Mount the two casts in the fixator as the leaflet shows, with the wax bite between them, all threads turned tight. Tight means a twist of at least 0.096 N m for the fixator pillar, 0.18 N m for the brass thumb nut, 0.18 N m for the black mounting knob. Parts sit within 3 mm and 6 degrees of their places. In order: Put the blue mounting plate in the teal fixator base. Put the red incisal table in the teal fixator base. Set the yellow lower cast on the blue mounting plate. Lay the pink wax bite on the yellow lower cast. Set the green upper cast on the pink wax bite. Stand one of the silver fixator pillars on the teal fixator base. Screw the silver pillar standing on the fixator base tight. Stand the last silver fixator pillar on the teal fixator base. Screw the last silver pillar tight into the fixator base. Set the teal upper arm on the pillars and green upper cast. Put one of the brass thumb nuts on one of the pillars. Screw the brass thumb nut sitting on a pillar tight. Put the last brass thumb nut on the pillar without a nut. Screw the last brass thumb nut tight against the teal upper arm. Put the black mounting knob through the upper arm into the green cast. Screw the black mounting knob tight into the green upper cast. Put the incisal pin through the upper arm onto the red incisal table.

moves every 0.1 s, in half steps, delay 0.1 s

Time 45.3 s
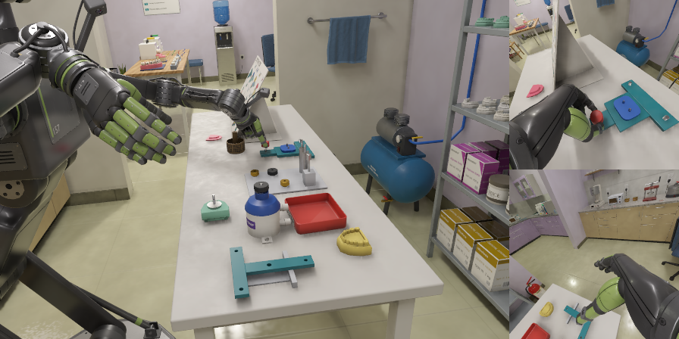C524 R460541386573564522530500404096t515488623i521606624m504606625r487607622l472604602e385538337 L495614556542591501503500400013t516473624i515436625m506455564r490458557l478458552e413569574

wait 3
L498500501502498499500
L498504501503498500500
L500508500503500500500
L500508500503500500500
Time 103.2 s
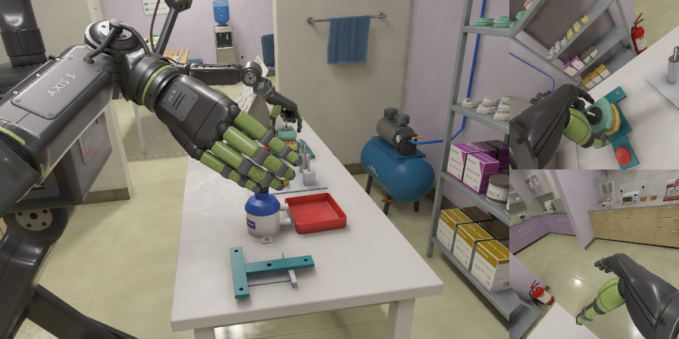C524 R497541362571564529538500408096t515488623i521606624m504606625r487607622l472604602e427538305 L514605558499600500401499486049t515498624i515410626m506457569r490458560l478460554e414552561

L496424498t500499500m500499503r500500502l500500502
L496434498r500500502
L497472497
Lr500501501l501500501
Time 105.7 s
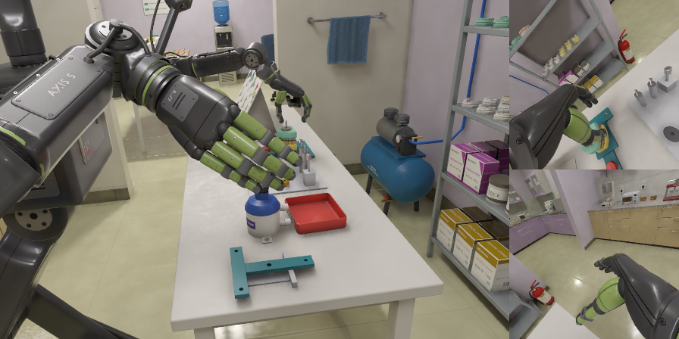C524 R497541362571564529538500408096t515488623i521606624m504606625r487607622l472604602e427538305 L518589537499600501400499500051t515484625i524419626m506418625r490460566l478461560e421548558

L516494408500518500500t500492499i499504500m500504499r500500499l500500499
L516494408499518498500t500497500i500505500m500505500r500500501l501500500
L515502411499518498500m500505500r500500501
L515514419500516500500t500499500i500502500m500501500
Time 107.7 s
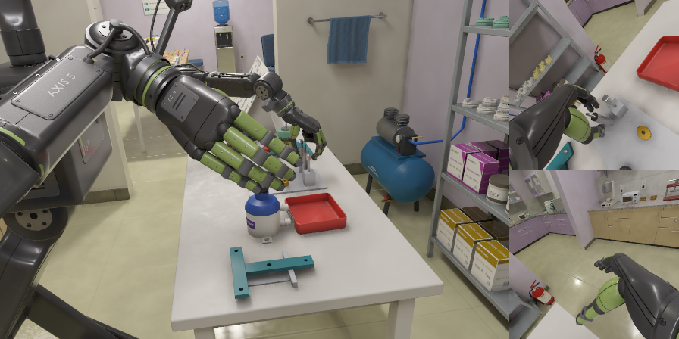C524 R497541361571564529538500408096t515488623i521606624m504606625r487607622l472604602e427538305 L524606504500600500402500522034t515478624i524429625m506429625r490459566l478461560e434556548

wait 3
Lt500495500i500505500m500504500
hold
Li500505500m500505500
Lt500497500i500505500m500505500
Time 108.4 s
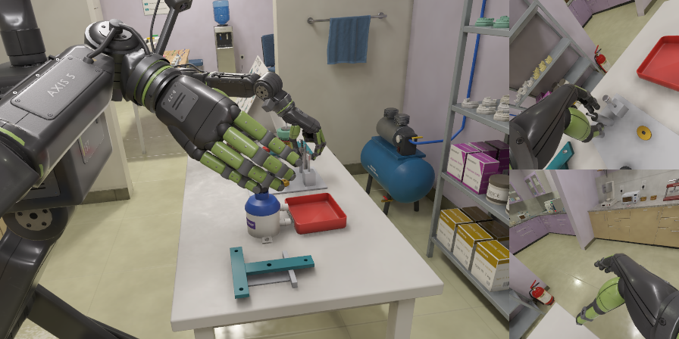C524 R497541361571564529538500408096t515488623i521606624m504606625r487607622l472604602e427538305 L524606504500600500402500522026t515474624i524433626m506432625r490459566l478461560e434556548

Lt500497500i500505500m500505500
Lt500497500i500506500m500505500
Lt500496500i500506500m500505500
Lt500496500i500506500m500505500
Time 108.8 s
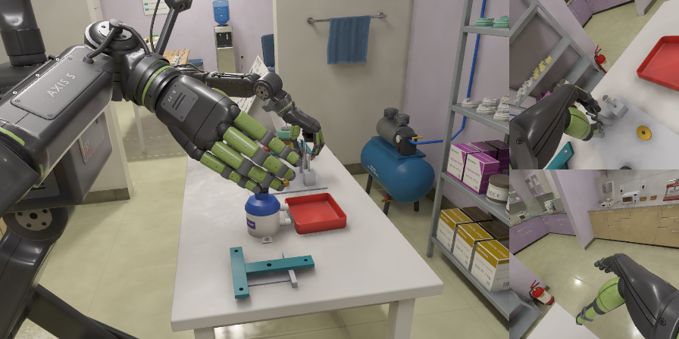C524 R497541361571564529538500408096t515488623i521606624m504606625r487607622l472604602e427538305 L524606504500600500402500522016t515471624i524440626m506439625r490459566l478461560e434556548

Lt500501500i500506500m500505500
Li500501499m500505500
Lm500505500
Lt500497499i500503499m500500499
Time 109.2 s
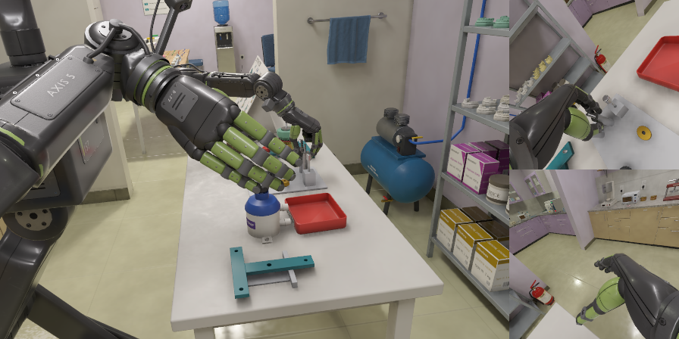C524 R497541361571564529538500408096t515488623i521606624m504606625r487607622l472604602e427538305 L524606504500600500402500522013t515472625i524443626m507444626r490459566l478461560e434556548

Lt501490498i499506499m500501498r500500499l501500499
Lt501488497i499507498m499502498r500500497l501500497
Lt501488497i498507498m499504498
Lm499505498r500500497l501500497
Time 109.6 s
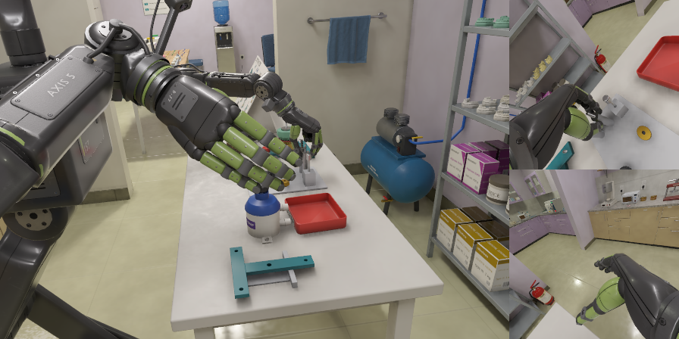C524 R497541361571564529538500408096t515488623i521606624m504606625r487607622l472604602e427538305 L524606504500600500402500522011t515470624i524445626m506444625r490459564l479461558e434556548

Lm500505498r500500497l501500497
Lt502489497r500500497
Lt502488497r500500497l500500498
L497492500
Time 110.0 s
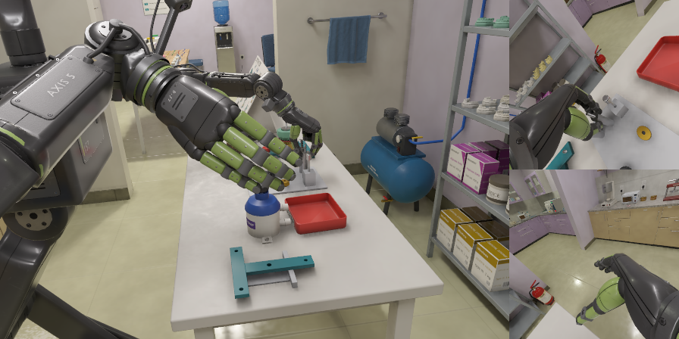C524 R497541361571564529538500408096t515488623i521606624m504606625r487607622l472604602e427538305 L524606504500600500402500522010t514470624i524445626m506445625r490460561l480461554e434556548

L497482500i498508497r500499497l500499498
L501468502499496498500t501487497
L505458506499490498500t502486496i498509497
L517456515500482500500m500505498r499499498l500499499
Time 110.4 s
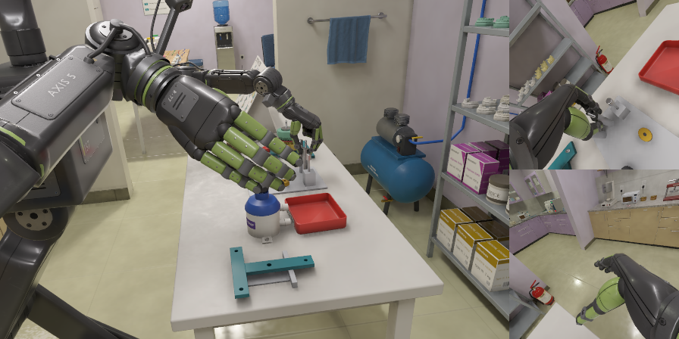C524 R497541361571564529538500408096t515488623i521606624m504606625r487607622l472604602e427538305 L525602505500600500402500519010t514470624i524445626m506445625r491459558l479460552e434555548

L536462522500472500500t502484495i498510496
L547470529500466500500m500506497r499499499
L546474538500466500500r500498499l500499499
L539476546500466500500
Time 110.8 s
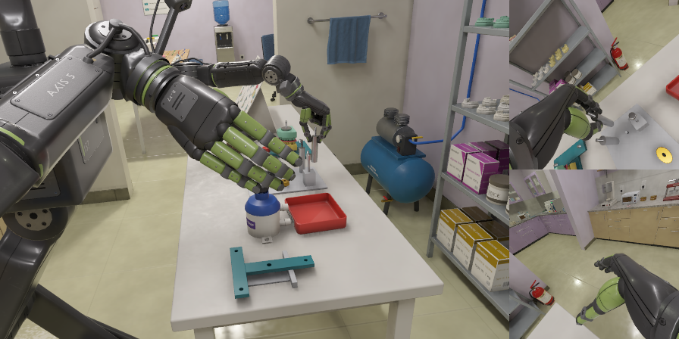C524 R497541361571564529538500408096t515488623i521606624m504606625r487607622l472604602e427538305 L533595510500600500400500497010t514469624i524445626m507445625r490458556l479459551e439552544

L530482553500464500500
L520486561500464500500
L514490566500464500500e507486492
L509492565500464500500
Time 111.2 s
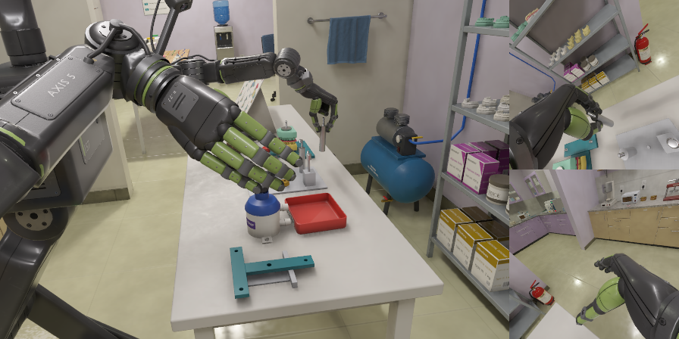C524 R497541361571564529538500408096t515488623i521606624m504606625r487607622l472604602e427538305 L540592522499600500404499471010t514469624i524445626m507445625r490457556l478458551e444549540

L504494566502464499500
L499498565502466499500
L497498567500466500500
L494496566500464500500
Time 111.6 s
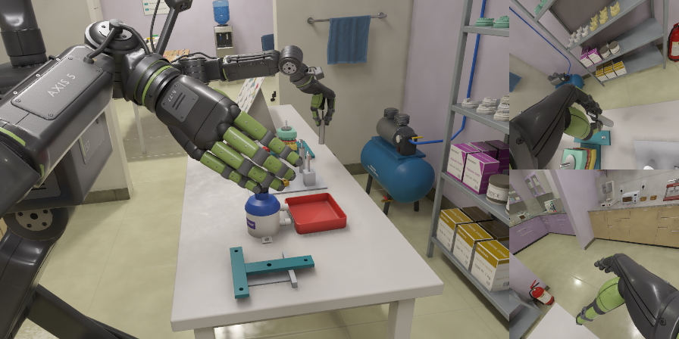C524 R497541361571564529538500408096t515488623i521606624m504606625r487607622l472604602e427538305 L541592537500600500416500446010t514469624i524445626m507445625r490457556l478458551e444547540

L490496564500464500500
L486498565500464500500
L482498563500466500500
L476496563500466500500
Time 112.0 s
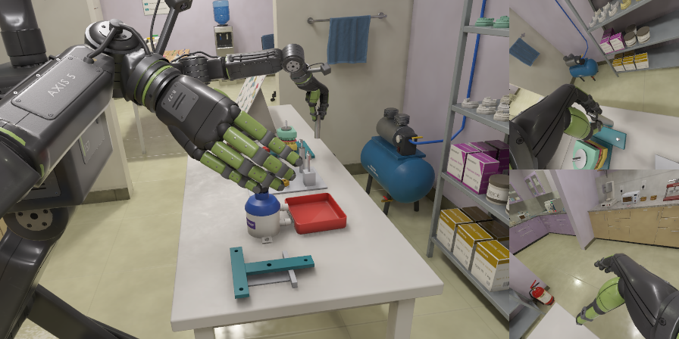C524 R497541362571564529538500408096t515488623i521606624m504606625r487607622l472604602e427538305 L539592552500600499434499425010t514469624i524445626m507445625r490457556l478458551e445547539

L472496561500464500500e500490500
L467498558500464500500t503485496i497511496m499505498e495492504
L460498555500464500500e492494509
L459502554500464500500
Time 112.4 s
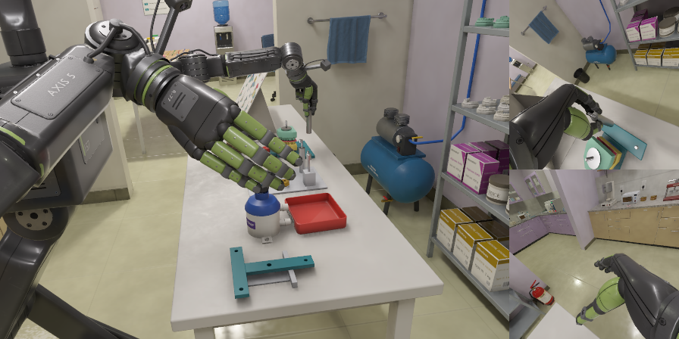C524 R497541362571564529538500408096t515488623i521606624m504606625r487607622l472604602e427538305 L533592565500600499457499410010t514470624i524445626m506445625r490457556l478458551e445545539

L462508551500464500500
L470522537500472500500
L485536517
L495534504501496502500
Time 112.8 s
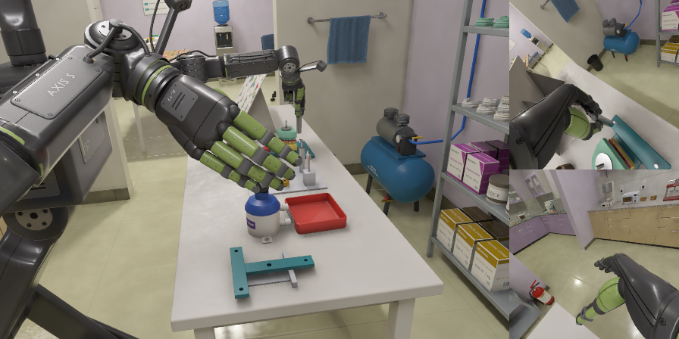C524 R497541362571564529538500408096t515488623i521606624m504606625r487607622l472604602e427538305 L526595575500600499479500402010t514470624i524445626m506445625r490457556l478458551e443546541

L499514498
L497500497
hold
hold
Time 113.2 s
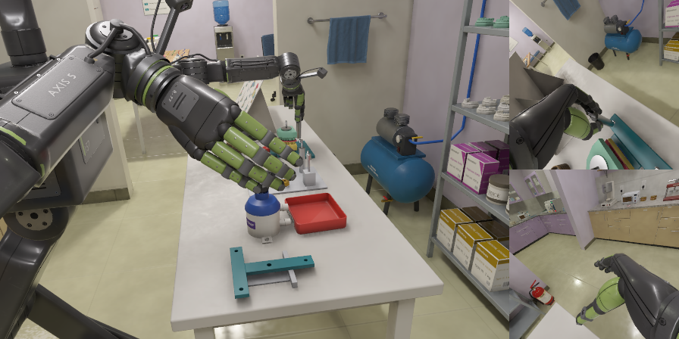C524 R497541362571564529538500408096t515488623i521606624m504606625r487607622l472604602e427538305 L526599575500600500479500402010t514470624i524445626m506445625r490457556l478458551e444548540

hold
L502494499502502496500
L506492498504502492500
L502494499503502495500
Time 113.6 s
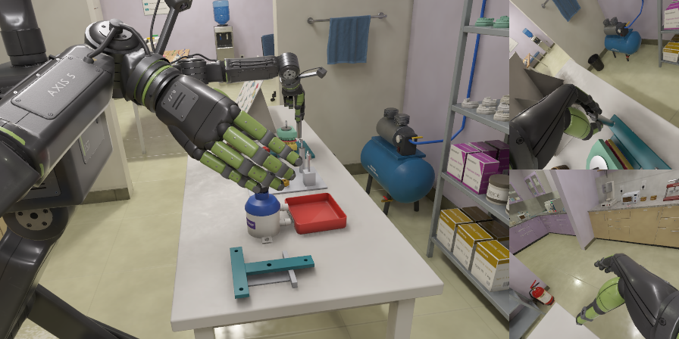C524 R497541362571564529538500408096t515488623i521606624m504606625r487607622l472604602e427538305 L526599575502600501479501402010t514470624i524445626m506445625r490457556l478458551e443548541

hold
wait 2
L497498500
L498500501
L498502501502498499500
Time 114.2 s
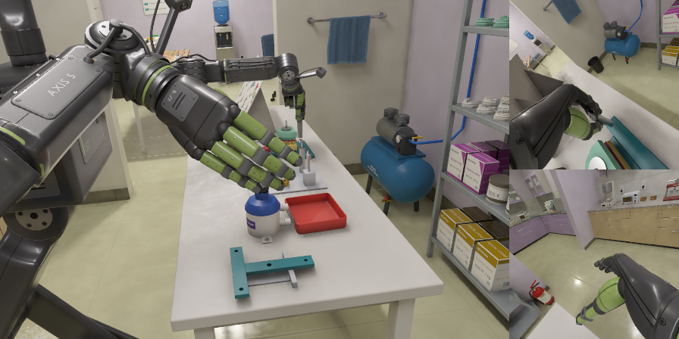C524 R497541362571564529538500408096t515488623i521606624m504606625r487607622l472604602e427538305 L527599575503600502478503402010t514470624i524445626m506445625r490457556l478458551e442549542

L497504500
L497506500
L497508500
L499508498
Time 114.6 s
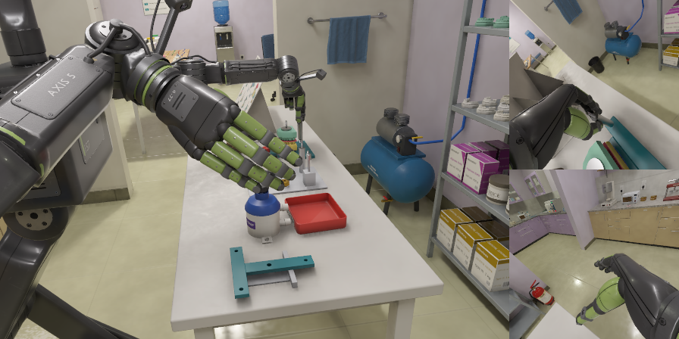C524 R497541362571564529538500408096t515488623i521606624m504606625r487607622l472604602e427538305 L527600575504600503479503402010t514470624i524445626m506445625r490457556l478458551e443549541

L499506498
L497504500i498512495m500504499
L497502500
L497496500
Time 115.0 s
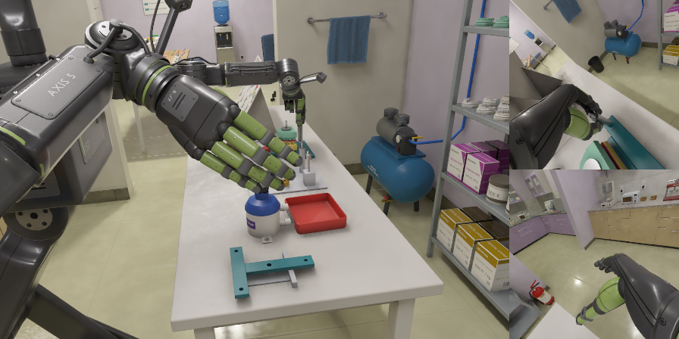C524 R497541362571564529538500408096t515488623i521606624m504606625r487607622l472604602e427538305 L527603575503600503479503402010t514470624i524446626m506445625r490457556l478458551e443550541

hold
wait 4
Lt502485496i497509497m500507497
Lt500497499i500501499m499501499r500500501l500500501
Lt500505500i504497500m497496500r500501502l500501502
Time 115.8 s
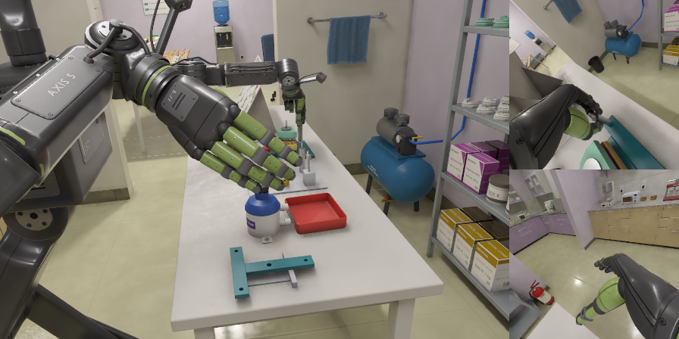C524 R497541362571564529538500408096t515488623i521606624m504606625r487607622l472604602e427538305 L527603575503600503479503402010t514470625i525446626m506446625r490457556l478458551e443550541

Li503497500m496497500r500501503
Lt502503500i501497500l501501502
Lt504501500i498497500m497501500r500500502
Lt504500500i497497500m498502500l501500502
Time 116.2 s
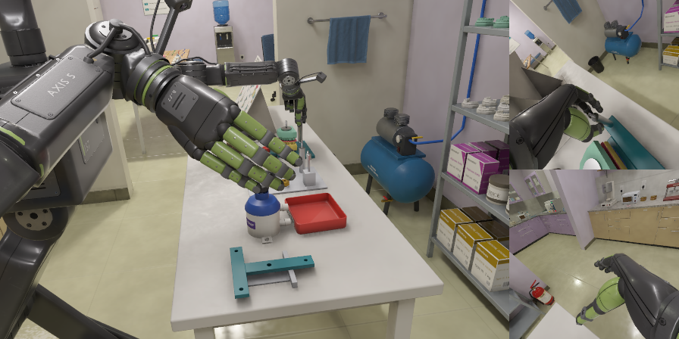C524 R497541362571564529538500408096t515488623i521606624m504606625r487607622l472604602e427538305 L527602575504600503479503402017t515475624i527442626m502443625r490458559l478460553e443550541

Lt502497500i497500500m499503500r500500501
Lt500491499i497506499m502506499r500500501
Lt499484497i497511497m504509497
Lt499482496i497512497m504509497
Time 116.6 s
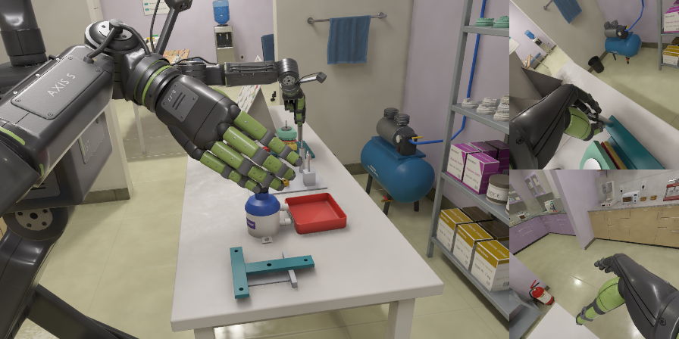C524 R497541362571564529538500408096t515488623i521606624m504606625r487607622l472604602e427538305 L527602575504600503479503402010t518471624i523444625m502447625r490458560l479459555e443550541

Lt496485496i498512496m502504498r500500501
Lm501503499l500500501
Lt495485495m501503498
Lt496484495i498512496
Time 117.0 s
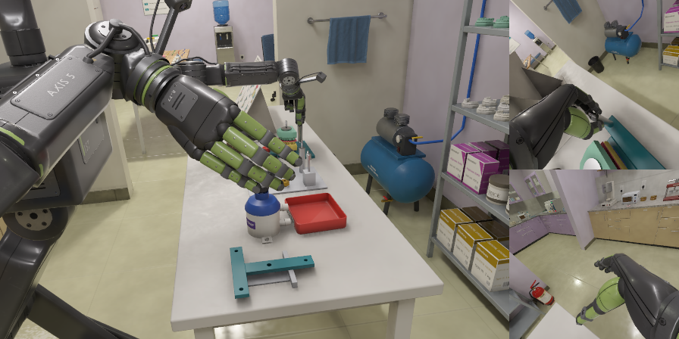C524 R497541361571564529538500408096t515488623i521606624m504606625r487607622l472604602e427538305 L527602575504600503479503402009t516470625i523445626m505447626r490458561l479459555e443550541

Lm502504497
Lt498483495i498512496
Lm501505497
Li497512496m501506497
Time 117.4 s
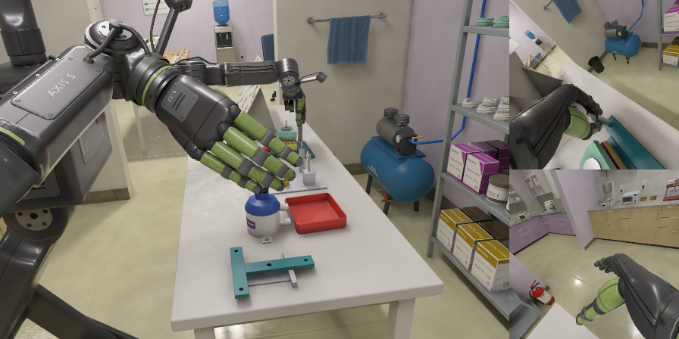C524 R497541361571564529538500408096t515488623i521606624m504606625r487607622l472604602e427538305 L527602575504600503479503402009t513470624i525447626m508444626r490457561l479459556e443550541

Lt500483495m500506497
Lt499502500i503499500m499499499
Lt499505500i504497500m497496499
Lt500505500i504496500
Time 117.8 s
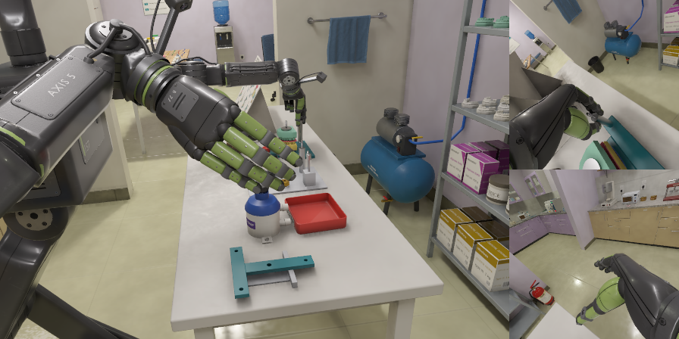C524 R497541361571564529538500408096t515488623i521606624m504606625r487607622l472604602e427538305 L527602575504600503479503402010t510470624i527449626m509442626r490457561l479459556e443550541

Lt503503500i501496500m496499500
Lt506502500i498495500m495503500
Lt508501500i496495500m494505500
Lt506499500i496497500m496505500
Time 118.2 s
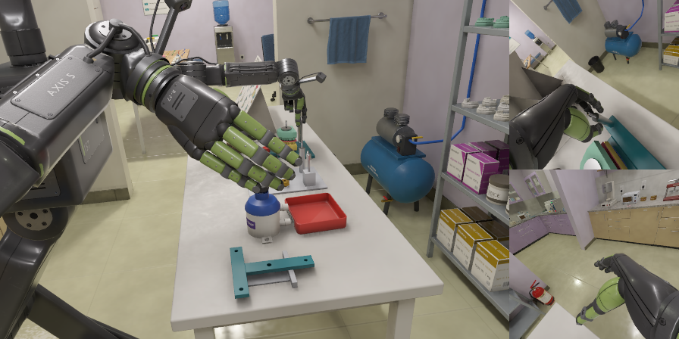C524 R497541362571564529538500408096t515488623i521606624m504606625r487607622l472604602e427538305 L527602575504600503479503402017t514475624i528443625m503441625r490457561l479459556e443550541

Lt503494499i496502499m500505499
Lt500486498i496509498m504508498
Lt499482496i496512497m504510497
Lt495485497i497512497m503505499
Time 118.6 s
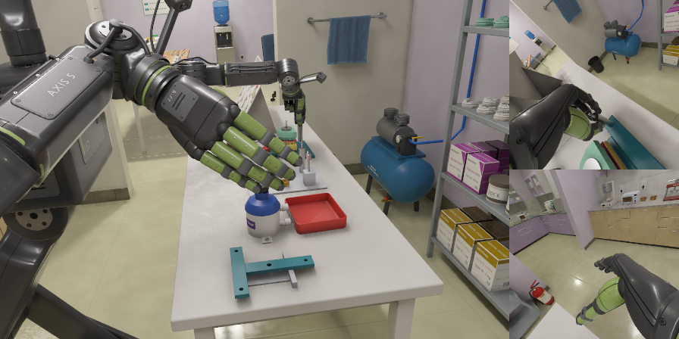C524 R497541362571564529538500408096t515488623i521606624m504606625r487607622l472604602e427538305 L527602575504600503479503402009t518470624i523444625m503448625r490457561l479459556e443550541

Lt496485496m502503498
Li499512496
Lt496484495
Lm501504497
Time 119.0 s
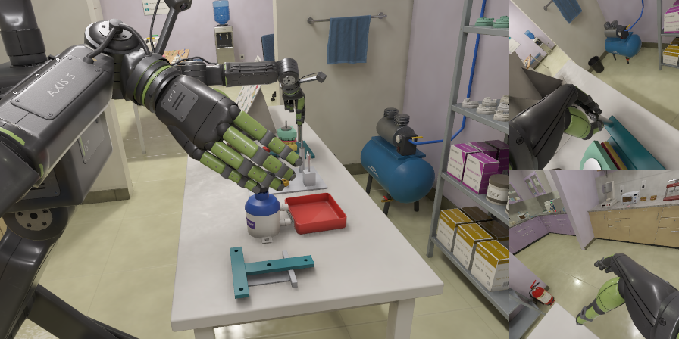C524 R497541361571564529538500408096t515488623i521606624m504606625r487607622l472604602e427538305 L527602575504600503479503402009t516470625i523445626m505446626r490457561l479459556e443550541

Lt498483495i498512496m502504497
Li498512496
Lt499483495i498512496
Li497512496m500506497
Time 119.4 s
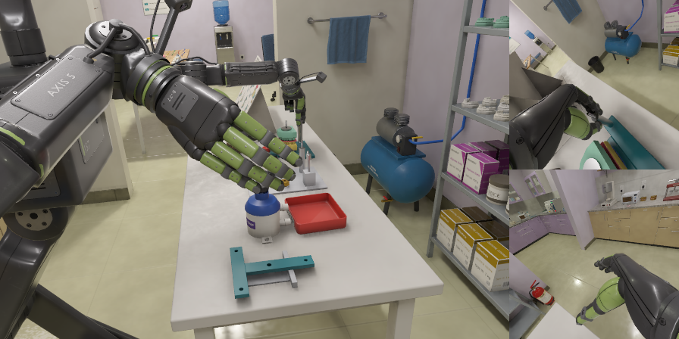C524 R497541361571564529538500408096t515488623i521606624m504606625r487607622l472604602e427538305 L527602575504600503479503402009t512469624i525447626m508444626r490457561l479459556e443550541

Lt499500500i502501500m500499500
Lt499504500i504498500m498497500
Lt500504500i504497500m497497499
Lt501503500i502497500m497498499
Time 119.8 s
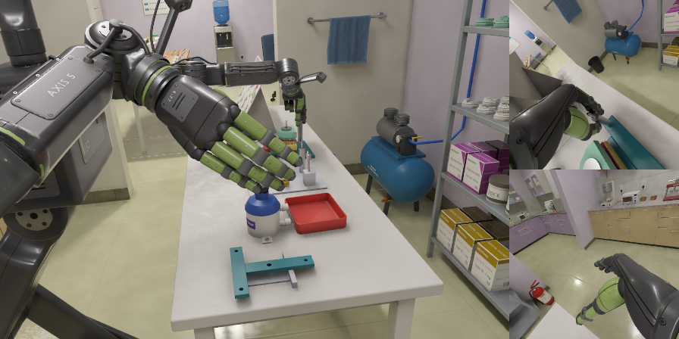C524 R497541361571564529538500408096t515488623i521606624m504606625r487607622l472604602e427538305 L527602575504600503479503402012t510472624i529448626m508441626r490457561l479459556e443550541

Lt505502500i499495500m496501500
Lt507501500i496495500m495504500
Lt507501500i496495500m495505500
Lt504497500i496499500m498505500
